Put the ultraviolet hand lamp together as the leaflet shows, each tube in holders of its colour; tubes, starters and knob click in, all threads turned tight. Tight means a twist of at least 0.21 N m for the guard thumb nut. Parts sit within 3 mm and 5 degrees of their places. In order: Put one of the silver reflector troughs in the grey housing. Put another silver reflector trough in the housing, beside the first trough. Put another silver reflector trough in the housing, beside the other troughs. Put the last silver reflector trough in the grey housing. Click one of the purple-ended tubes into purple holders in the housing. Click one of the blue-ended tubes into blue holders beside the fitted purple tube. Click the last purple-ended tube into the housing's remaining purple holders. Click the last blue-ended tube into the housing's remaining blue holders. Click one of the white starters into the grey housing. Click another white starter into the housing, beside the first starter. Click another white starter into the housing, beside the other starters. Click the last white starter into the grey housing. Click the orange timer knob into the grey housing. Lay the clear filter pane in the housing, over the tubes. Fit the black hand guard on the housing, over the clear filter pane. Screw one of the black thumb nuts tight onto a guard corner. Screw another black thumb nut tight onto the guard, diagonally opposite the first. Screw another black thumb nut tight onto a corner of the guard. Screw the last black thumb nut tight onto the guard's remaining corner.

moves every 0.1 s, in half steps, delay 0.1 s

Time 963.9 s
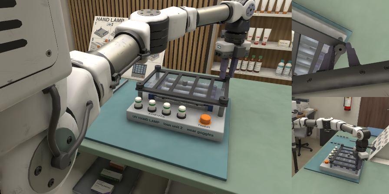C528 R574572419500600499598500518027e499522369

R500500500500528500504
hold
hold
hold
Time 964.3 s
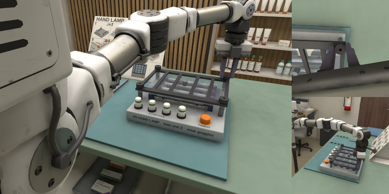C528 R574572419500600500599500488026e499522369

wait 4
R502502499
hold
hold
R500502500500502500514
hold
hold
hold
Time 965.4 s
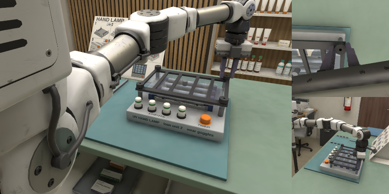C528 R574572419500600500599500487032e499522369

R500500500
hold
R500488500
R500470500
R500444500
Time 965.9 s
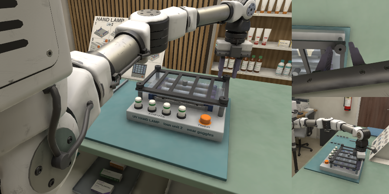C528 R574571419500600500599500486039e499522369

R500424500500500497500
R502412499
R500410500502500499500
R500420500
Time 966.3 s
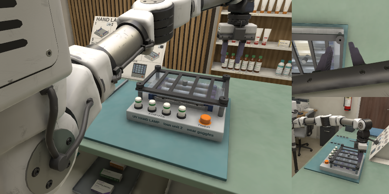C528 R574555419502600500599498486039e501515366

R499438498502500499500
R500460500
R498482501
hold
